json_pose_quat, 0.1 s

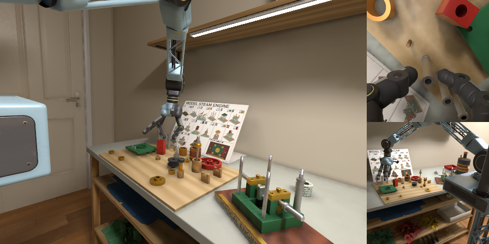R 772 329 883, -4 4 -100, -70 71 6, 28, tips 0 -27 176, 30 124 157, 0 25 178, -30 122 159. Camera 132 -349 1096, 73 66 -15, 68 -74 5
{"arm": {"position": [0.772, 0.329, 0.883], "rotation": [0.011, 0.382, -0.924, -0.029], "gripper": 0.028, "thumb": [0.000, -0.027, 0.176], "index": [0.030, 0.124, 0.157], "middle": [0.000, 0.025, 0.178], "ring": [-0.030, 0.122, 0.159]}}

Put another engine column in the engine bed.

{"arm": {"position": [0.771, 0.329, 0.882], "gripper": 0.021, "thumb": [0.000, -0.023, 0.176], "middle": [0.000, 0.021, 0.178], "ring": [-0.030, 0.125, 0.157]}}
